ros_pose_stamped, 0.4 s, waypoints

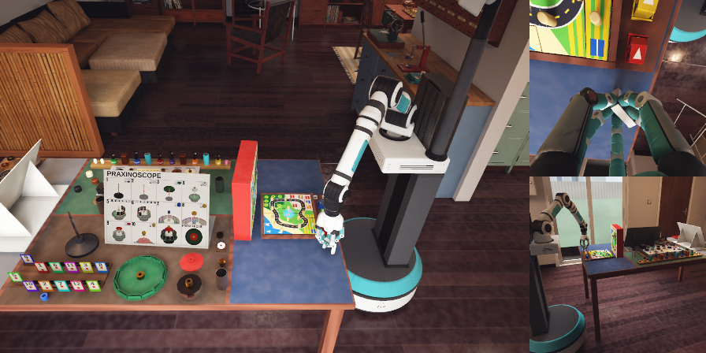R 427 468 830, 0 0 -100, -68 73 0, 22, tips 0 -16 145, 13 -3 146, 13 16 146, -13 16 146, -13 -3 146. Base. Camera 714 1437 1880, -3 -80 -60, -100 2 2
pose: {position: {x: 0.4265, y: 0.4677, z: 0.8303}, orientation: {x: -0.368, y: 0.930, z: 0.000, w: 0.000}}
gripper: {position: 0.0219}
thumb: {thumb_x: 0.0000, thumb_y: -0.0156, thumb_z: 0.1452}
index: {index_x: 0.0132, index_y: -0.0034, index_z: 0.1464}
middle: {middle_x: 0.0133, middle_y: 0.0162, middle_z: 0.1456}
ring: {ring_x: -0.0131, ring_y: 0.0156, ring_z: 0.1456}
little: {little_x: -0.0126, little_y: -0.0034, little_z: 0.1465}
base: {forward: 0.0000, left: 0.0000, turn_left: 0.000}

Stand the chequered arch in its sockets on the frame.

pose: {position: {x: 0.4265, y: 0.4678, z: 0.8303}, orientation: {x: -0.362, y: 0.932, z: 0.000, w: -0.001}}
gripper: {position: 0.0000}
thumb: {thumb_x: 0.0000, thumb_y: -0.0058, thumb_z: 0.1401}
index: {index_x: -0.0042, index_y: 0.0000, index_z: 0.1347}
middle: {middle_x: 0.0019, middle_y: 0.0053, middle_z: 0.1372}
ring: {ring_x: -0.0013, ring_y: 0.0052, ring_z: 0.1380}
little: {little_x: 0.0049, little_y: -0.0001, little_z: 0.1347}
base: {forward: 0.0004, left: 0.0002, turn_left: 0.000}
